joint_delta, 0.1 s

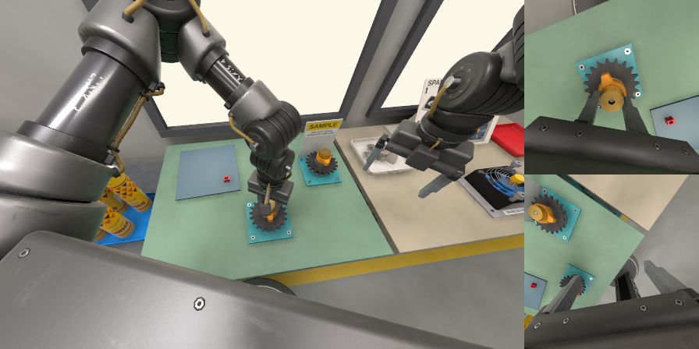R joints 140 29 -128 128 -56 28 -152, 421 -221 1106, 0 0 -100, -42 -91 0, 110. L joints 114 0 -122 123 -51 4 -163, 381 52 939, 0 0 -100, 18 98 0, 39. Torso joints 748. Camera 123 16 1435, 58 13 -80, 22 -98 0

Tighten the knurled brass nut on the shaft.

R500501500501500500500500 L500499500501501499465462
